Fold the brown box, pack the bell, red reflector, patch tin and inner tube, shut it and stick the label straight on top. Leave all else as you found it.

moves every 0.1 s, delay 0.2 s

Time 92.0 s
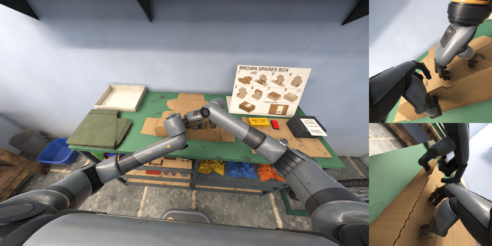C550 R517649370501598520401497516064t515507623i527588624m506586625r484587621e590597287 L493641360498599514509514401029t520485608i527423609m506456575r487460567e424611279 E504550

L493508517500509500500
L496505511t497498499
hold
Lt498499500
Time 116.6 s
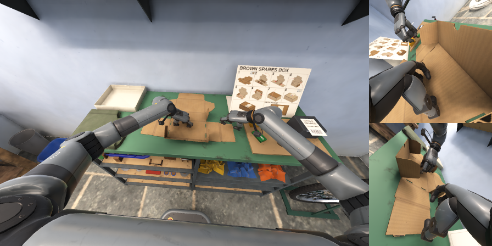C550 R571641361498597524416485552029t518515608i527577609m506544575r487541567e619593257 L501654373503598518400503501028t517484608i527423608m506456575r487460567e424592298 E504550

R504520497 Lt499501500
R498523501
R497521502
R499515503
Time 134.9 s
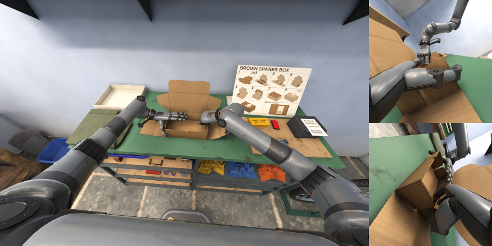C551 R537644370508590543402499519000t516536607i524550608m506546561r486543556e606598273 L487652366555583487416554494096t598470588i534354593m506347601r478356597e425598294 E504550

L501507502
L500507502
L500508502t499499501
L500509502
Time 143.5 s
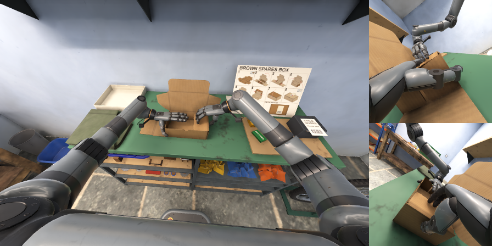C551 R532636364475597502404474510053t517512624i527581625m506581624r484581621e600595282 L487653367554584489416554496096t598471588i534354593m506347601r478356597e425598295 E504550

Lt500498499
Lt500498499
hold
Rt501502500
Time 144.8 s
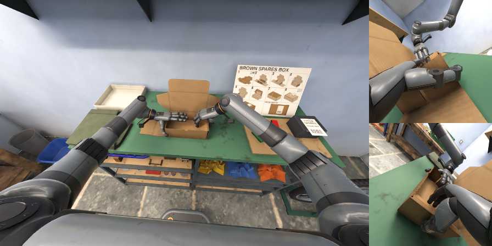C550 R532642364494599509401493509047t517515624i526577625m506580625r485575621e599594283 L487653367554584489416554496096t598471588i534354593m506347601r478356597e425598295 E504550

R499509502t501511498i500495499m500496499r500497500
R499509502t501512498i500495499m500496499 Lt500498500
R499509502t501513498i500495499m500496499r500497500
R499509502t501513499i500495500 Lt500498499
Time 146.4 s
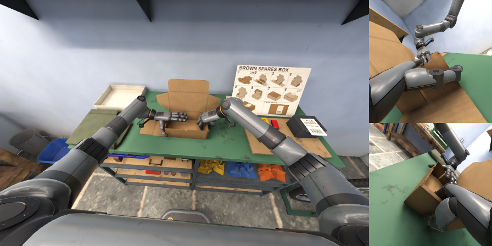C550 R535647365494599509401494509015t516531622i525562623m506564622r486564621e599595282 L487653368554584489416554496096t599471588i534354593m506347601r478356597e425598295 E504550

R497504502t503521493i499490497
R497504502t503521493m500497499r500495498
R497504502i499489497 Lt499498501
R498504502m500497499
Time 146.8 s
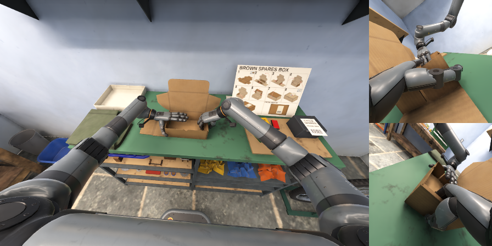C550 R536647364494599509401494509012t516533622i525561623m506562623r486562622e600595282 L487653368554584489416554496096t599471587i534354593m506347601r478356597e425598295 E504550

Rt504521492i499490496m500496499 Lt498498501
R497503502i499490497 Lt498498502
R497503502
Lt498499502
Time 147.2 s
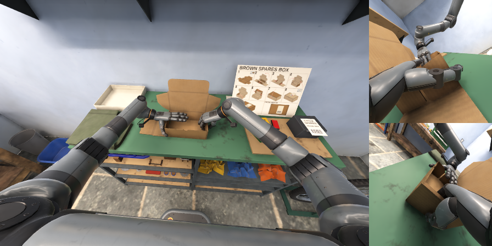C550 R537648364494599509401494509005t516537621i524557623m506559622r486559620e600595281 L487653368554584489416554496096t600471587i534354593m506347601r478356597e425597295 E504550

Rm500497499
Rr500498499
R497503502
Lt498498501
R497503501501500500500t504517494i500492497m500498499 Li500499499
R498503500507500501500t503513496i500495498m500499500r500499500 Lt499498501
R498503499514501503500t503510498i500496499
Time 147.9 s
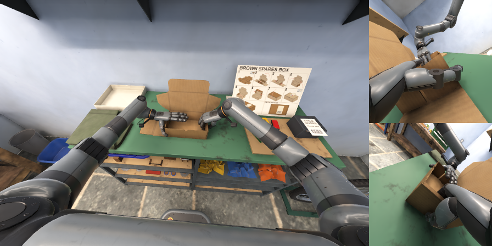C550 R537648364494599510401494509005t516537621i524557623m506559622r486559620e601595281 L487653368554584489416554496096t599471588i534354593m506347601r478356597e426597295 E504550

R498503498518502504500t502508498i500497499m500499500 Lt499498501
R498503498519502503500t502506498i500498499m500500499
R499504499518502503500t502506498 Lt499498500
R499503499518502504500t502505499i500499500 L499510498
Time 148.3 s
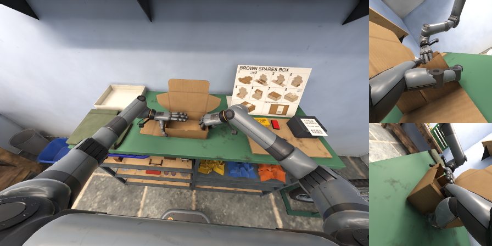C550 R537647364491594534401488509006t516536622i524558623m506559623r486560621e606599270 L487653368554584489416554496096t599471588i534354593m506347601r478356597e425597295 E504550

R499504499518503504500m500498500 L499508498
R499505500516503503500 L499505497
R500508500509502502500m500499500 L500503497t499499501
R501512499i500498499m500499500 L500501497t499500501
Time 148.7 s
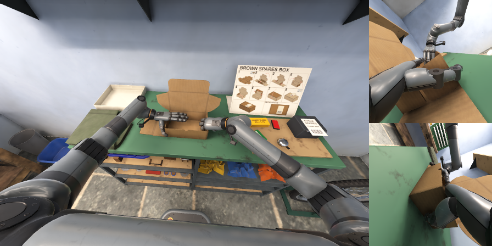C551 R537647364489583554402481509007t518535623i524557623m506559623r486561621e608603261 L487653367554584489416553495096t599470587i534354593m506347601r478356597e425598294 E504550

R501515499t500509498m500500501r500499500 L500499498t500501500
R501517499503499499500 L500499499
R502518499i500499500
Rr500498499
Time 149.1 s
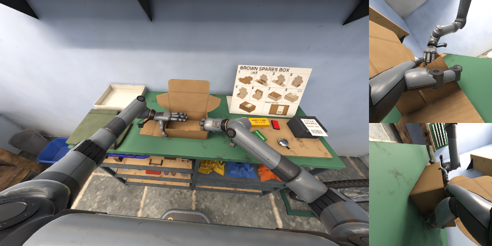C551 R537647364489581557403480510007t518534623i524556623m506559624r486561621e609604259 L487652366554583487416554494096t598471588i534354593m506347601r478356597e425598293 E504550

hold
R501502503500500500500 L501502503
hold
Rr500498499 L501501502500500500500
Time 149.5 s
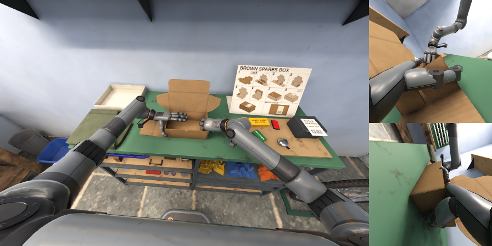C551 R537647364490582557402481511007t517535623i524557623m506560624r486562621e608604259 L487651366555583487416554494096t599471588i534354593m506347601r478356597e424598293 E504550

hold
L500500499
R500506498502499501500
R500513496504499502500 L500501499
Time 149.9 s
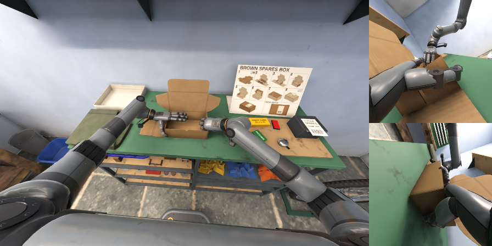C551 R537647364491582557402481511007t517535623i524557623m506560624r486563621e608604259 L487651366555583487416554494096t599471588i534354593m506347601r478356597e424598293 E504550

R501519493505498503500 L499501498499500500500
R501520493504498502500r500498500
L501502501
hold
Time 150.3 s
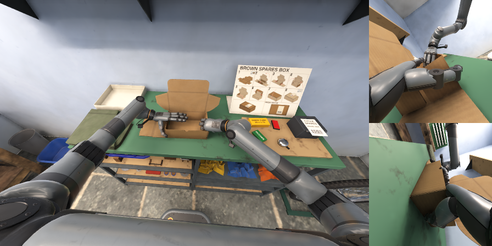C551 R537648364489579560403479510007t516535623i524556623m506560624r486563621e608605258 L487651365555583487416554494096t599471588i534354593m506347601r478356597e424598293 E504550

Rr500497499
hold
Rt502507498 Li500501501
R502515495t501503499r500499500 L500497501
R502509495t501500500i500501500m500501500r500501500 L499490499
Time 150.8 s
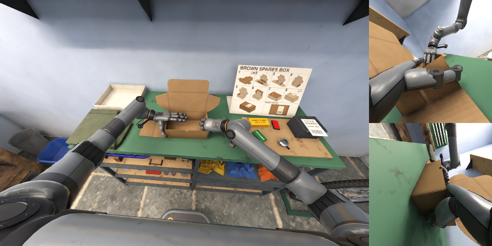C551 R537648364489580559403479511007t516535623i524556623m506560624r486563621e608605258 L487651365555583487416554494096t599471588i534354593m506347601r478356597e424599292 E504550

R501502495503497500500t500499500r500501500 L497486498499499500500i500498497
R501495496502498500500t500498500i500502500m500502500r500502500 L496485497
R500486499498498500500t500497500i500502500m500503500r500503500 L495484496
R500476501492498499500t500497500i500504500m500504500r500504500 L493482496
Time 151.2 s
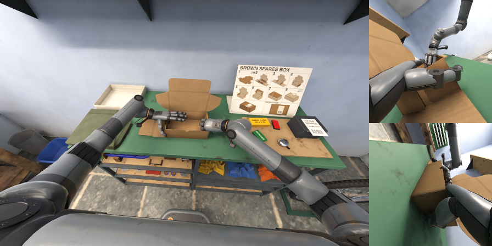C551 R537647363489581558403480509009t515534623i524558623m506561624r486564622e609604257 L486648364554583487416554493096t599471588i533357597m506347601r478356597e420598290 E504550

R499467502487499498500t501491500i501510501m500509500r499508500 L488480496
R497460501484501497500t501486500i501516501m500513500r499509500 L482476496
R493464501485502496500t501482500i502519501m500517500r499510500 L477473496500499501500
R489476501488502496500t501483500i502517500m500515500r499511500 L475474496501498502500e476487490
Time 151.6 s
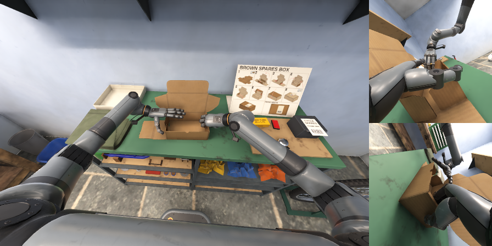C551 R537638362489587548402482510019t515529623i525563624m506566624r485569622e611599263 L482640362555583487416554493096t599471588i533357596m506347601r478356597e414597287 E504550

R476489501489502495500i501511500m500510500r499511499 L473478498503495505500
R459500503488501494500 L472485500504491510500
R459510505490501495500 L473491502505488513500
R470519505494501497500 L474495503506487514500
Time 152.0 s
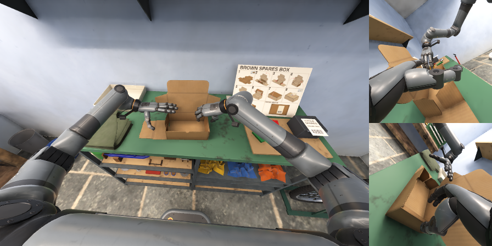C551 R529627362497596527402493516060t517509623i527585624m506585624r484584621e604593279 L470628361550587493413549489096t599471588i533357596m506347601r478356597e400590280 E504550

R483526504497500498500 L476496502506486514500
R491530504 L478497502506486515500
R496533503 L478497503507487515500
R499534501 L478498503506488514500
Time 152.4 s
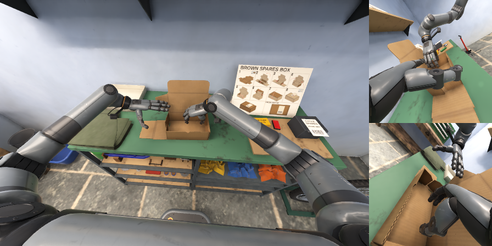C551 R518635364502598518401499517062t517507623i527585624m506586624r484586621e597594284 L459626362532594507409533476096t599471588i533356596m506347601r478356597e393584273 E504550

R500526500 L481499502505490511500e488480489
R500512500 L487499502504493508500
L493499501503496505500
Ri500501500
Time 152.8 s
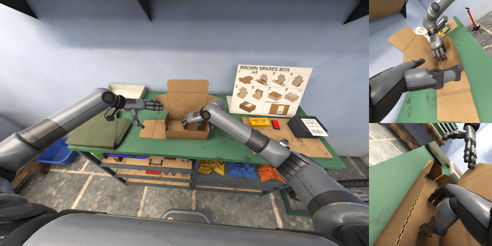C551 R517648365502598518401499517062t517507623i527585624m506586624r484586621e593598283 L449625364510598519409517461096t599471588i533356596m506347601r478356597e386575267 E504550

hold
hold
Lr500501501
Ri500502500
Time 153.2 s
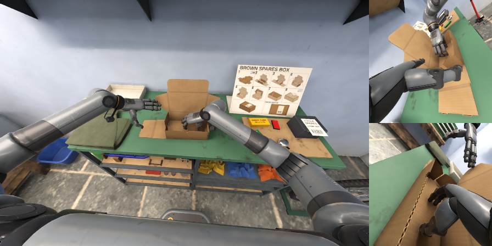C551 R517649365502598519401499517062t517507623i527585624m506586624r484586621e592599283 L447625365505598522410514458096t599471588i533356596m506347601r478356597e385574266 E504550

L499500499
Ri500502501 L498499498
Lr500499500
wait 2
Ri500503500 Lr500499499
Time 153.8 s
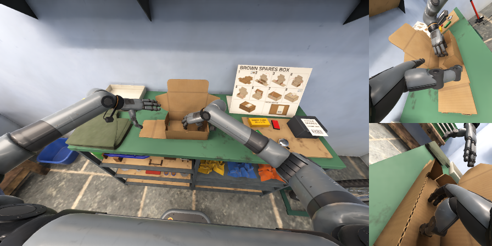C551 R517648365502598519401498517062t517507623i527585625m506586624r484586621e592599283 L446624364505598522410514458096t599471588i533356595m506347601r478355597e385573265 E504550

R500504499 Lr500498498
R500506499
R500509499 Lr500498498
R500512499i500504499
R500514499499500499500
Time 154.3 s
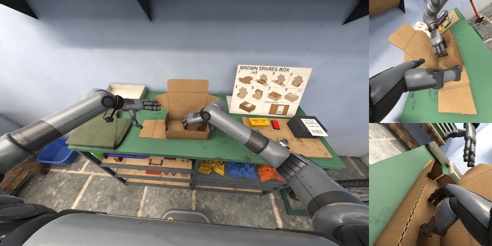C551 R517648365501598519401498517062t517507623i527585625m506586624r484586621e592599283 L446624364505598522410514458096t599471588i533356595m506347601r478355596e385573266 E504550

R500516499 Lr500501501
R501516499t500500501 Lr500502502
Ri501506500 Lr500502502
hold
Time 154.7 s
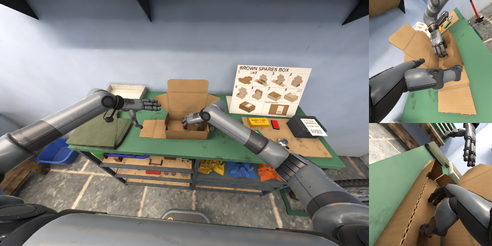C550 R516649366501598520402497517062t516506623i527584624m506586624r484586621e592599284 L446624364505597522410514458096t599471588i533356595m506347601r478353594e385573266 E504550

Rt501501501i501507501
hold
Lt500501501i500499499
R501517500t501501500i501508500 Lt491509511i499506507m500516513r501505505
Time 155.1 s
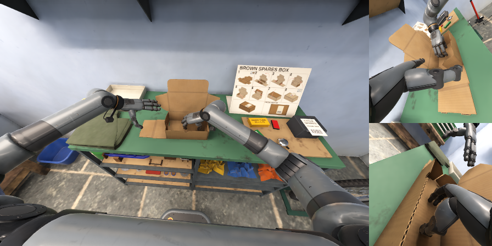C550 R516649366501598520402498517062t516507624i527584624m506586624r484586621e592599284 L446624364505597522410514458096t599471588i533356595m506347601r478356597e385573266 E504550

Lt472525526i498518518m500558524r504536522
Lt441535532i496529524m500596499r508583512
Ri501509500 Lt435531522i497530520m500587465r508594471
Lt448517508i498522512m500548451r505563451
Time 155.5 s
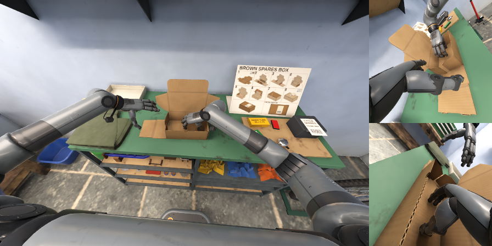C550 R516649366501598520402497517062t517507624i527584625m506586624r484586621e592599284 L446624364505597522410514458095t581488607i532367608m506387624r481379614e385573267 E504550

Rt501501500 Lt473507500
Ri501510500 Lt489502499m500501490
Lm500500497r500500494
R501518499 L499504503499499500500t498496501i499504501m500500499
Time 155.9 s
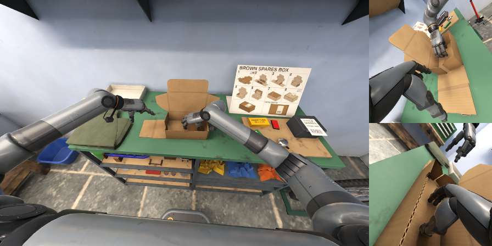C550 R516649366501598520401497517062t517507624i527584625m506586624r484586621e592599284 L446624364505597522410514458071t518513622i529394624m506456576r487460571e385573266 E504550

Ri501510499 L496508501t499490502i499510502
Ri501511499 L494511499499498500500t500486502i499511501
R500519500t501500500 L494512499500498500500i499512498
L494513499500498500500t500493500i499510494
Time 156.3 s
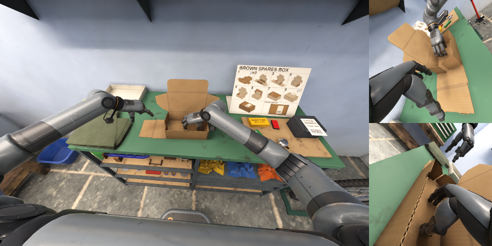C550 R516649366501598520402497517061t517508623i527585625m506586624r484586621e592599284 L445626364505598521411514457061t517507623i528402625m506456575r487460567e384573266 E504550

L494513499500498500500i499511488
L493516499499498500500i500511486
L491523499499497499500t500499496i500504493
Ri501511499 L490531499t500494491i500503496
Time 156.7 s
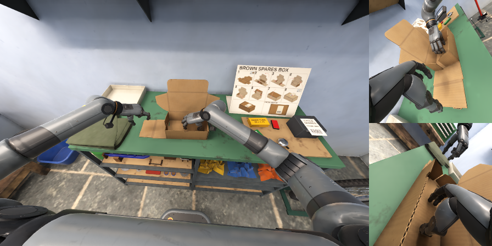C550 R516649366501598520401497517062t517508623i527585625m506586624r484586621e592599284 L443630362504597522412514454043t517496625i527418616m506456575r487460567e384574263 E504550

L492539501500499500500t500489484i500501498
Ri501512499 L496541503t500490490i500501499
Ri501509500 L501535503t500496503i499506498m500500498r500500498
Rt501501501i501508500 L503526503t500501500i500500499m500501500r500500499
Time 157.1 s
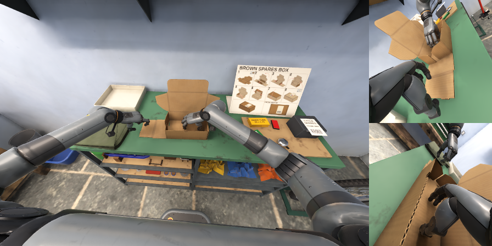C550 R516649366501598520401498517064t516507623i527588624m506586624r484586621e592599284 L439644360504598522413514452031t517487612i527423609m506456575r487460567e385578261 E504550

L502516503t500499498i500502499m500501500
Ri501507500 L501511503t501492495i500505499m500500498r500500498
Ri501506499 L501508503t501488497i499510497m500500497r500500497
Rt501506500i500499500m500499500 Lt501501498i500496501m500499501r500500501
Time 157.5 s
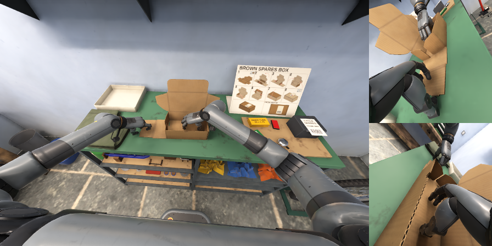C550 R516649366501598520401498517066t516506624i528591625m506586624r484586621e592599284 L440653361503597522413514452027t516485611i527425608m506457574r487460566e387584262 E504550

Rt501512500i500495501m500497500 Lt501505498
Rt502517499i499491501m500496500 Lt501507498
Rt501515500i499492501 L501503503t501505499m500500501
Rm500499500 L503501502t500504499
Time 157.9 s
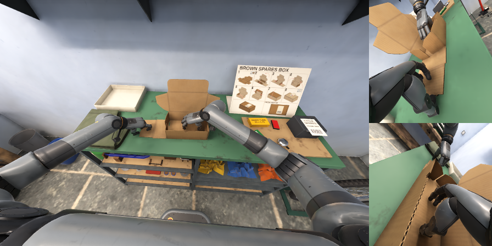C550 R516649366501598519401498517065t516506624i528591625m506584624r484586621e592599284 L440654361503598522413514452026t517482608i527424609m506456574r487460566e387584262 E504550

Rt502510500i499493500m500501500 L505500502
Rt502507500i500494500m500502500 L506500503
Rt502505500i500496500m500502500 L506500504t501501499
Rt502504500m500502500
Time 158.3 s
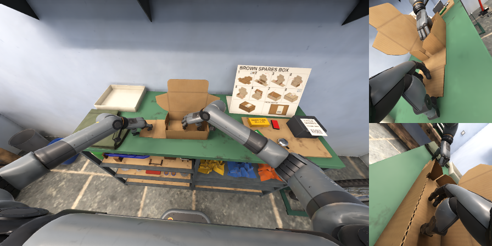C550 R516649366501598520402498517063t515507624i527590624m506583624r484586621e592599284 L442653360503598522413514452031t516486608i527423609m506456575r487460566e388585262 E504550

Rt502504500i500498500 L504501503t502499499
R504519500t502503500 Lt502498498
Rm500501500
Ri500499501 L504500503500500499500t502497498
Rt502503501 L504496503500500498500
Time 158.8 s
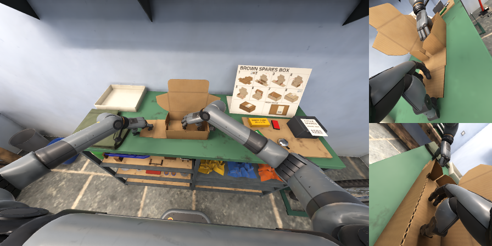C550 R516649366501598520401497517065t515506623i527589624m506585624r484586621e592599284 L442653360503598522413514452031t516487608i527423609m506456575r487460566e388585262 E504550

L504491503501500496500t502497498
L505488503503499493500
L506486503505499490500
R504520500t502506500i500498500m500499500 L506482502505500488500t503497498
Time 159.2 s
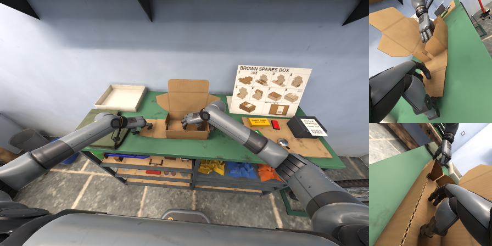C550 R516649366501598520401497517065t515506623i527588624m506586624r484586621e592599284 L442650360507597524414518453030t517486608i527423609m506456575r487460566e388584261 E504550

Rt502508500i500497500 L508478502505500488500t503497498e496498489
L511475502504500490500
Rt502506500 L515472503503500494500
Rt502505501i500497501 L519470503
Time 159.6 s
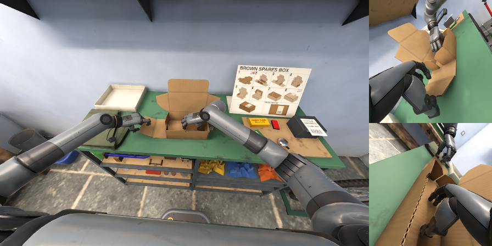C550 R516649366501598520401497517064t515506623i527589624m506585624r484586621e592599284 L444641360522592532418535455027t518483607i527423609m506456575r487460566e386583256 E504550

Rt502503501 L523468503499500501500
Ri500498501m500501501 L527470503496500505500t500501500
R504520500t502502500m500501500 L531474503494500509500
Rt502504500i500498500 L536479503492500514500t500502500
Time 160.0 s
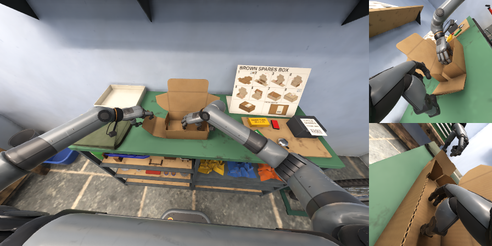C550 R516649366501598520401497517064t515507623i527589624m506585624r484586621e592599284 L454625360522592531418535455026t519482607i527423609m506456575r487460566e383575259 E504550

Rt502505500i500497500 L538484504492499515500t500502500
L540489503495499510500t500502500
Rt502504500 L540494502
Rt502503501i500498501 L540499502
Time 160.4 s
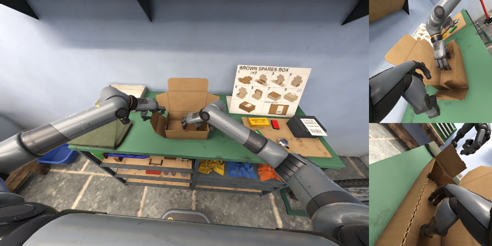C550 R516649366501598520401497517064t515507623i527589624m506586624r484586621e592599284 L467618360505597522414515452028t518484607i527423609m506456575r487460566e386573269 E504550

L536502503t500501500
Rt502502501 L526503503
Rt502503500 L515503503
R504520500t502505500i500497500m500499500 L506503504
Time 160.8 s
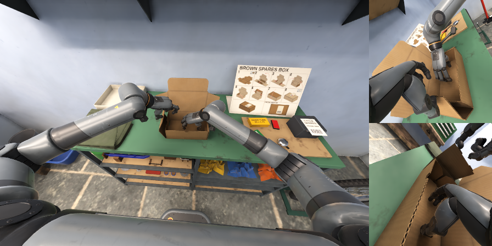C550 R516649366501598520402497517064t515507623i527589624m506586624r484586621e592599284 L484616359504598521413514452029t517484608i527423609m506456575r487460566e395581280 E504550

Rt502506500 L496503504
Rt502505500 L480502504
Rt502504501i500497501 L466501505
Rt502503501m500501500 L458501505t501501500
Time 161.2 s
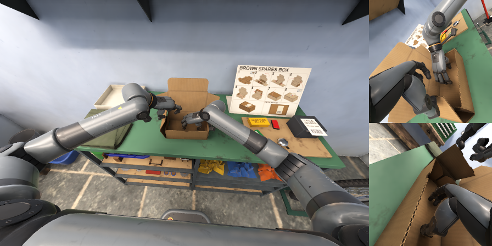C550 R516649366501598520402497517064t515507623i527590624m506585624r484586621e592599284 L484616359504598521413514452029t517484608i527423609m506456575r487460566e395581281 E504550

Rt502502501i500498501 L453501506499501499500
L450501508498502498500
Rt502504500i500498500 L448500509497503496500
Rt502506500i500497500m500499500 L446499510496505495500t499500500
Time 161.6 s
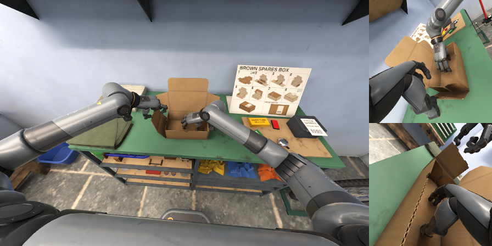C550 R516649366501598520401497517064t515507623i527589625m506586624r484586621e592599284 L465615360505598521413515453029t518485608i527423609m506456575r487460566e387573272 E504550

L451499510495505494500
Rt502505500 L465500508496504495500
Rt502504501i500497501 L479501506497503497500t500499500
Rt502503501i500498501m500501500 L491501505
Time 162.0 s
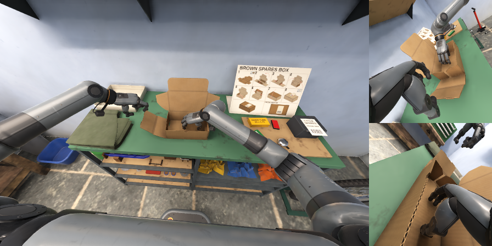C550 R516649366501598520401497517064t515507623i527589624m506585624r484586621e592599284 L442614362515598516412521458029t517485608i527423609m506456575r487460566e383567264 E504550

hold
Rt502502500
Rt502504500
Rt502505500i500497500m500499500
hold
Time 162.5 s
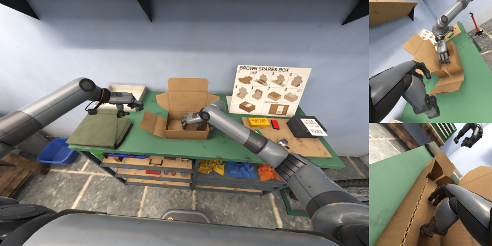C550 R516649366500598520401497517064t515507623i527589624m506586624r484586621e592599284 L440613362516598515411521459028t517484608i527423609m506456575r487460566e383567264 E504550

Rt502504500i500498500 L500503505
Rt502503501m500501500 L500504507
Rt502502501 L500504507
hold
L501503504
